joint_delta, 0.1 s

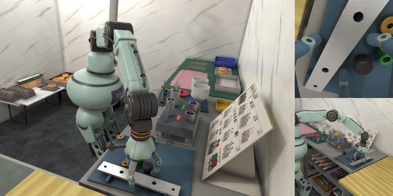R joints 49 69 50 4 59 -140, 431 -519 41, 0 0 -100, 3 100 0, 81, tips 0 -48 147, 42 24 147, -42 24 146. Torso joints 313. Base. Camera 604 -993 543, -29 87 -41, 94 34 5

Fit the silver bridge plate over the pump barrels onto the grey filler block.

R500508498500494500501t500500500i500500500m500500500 B500500500
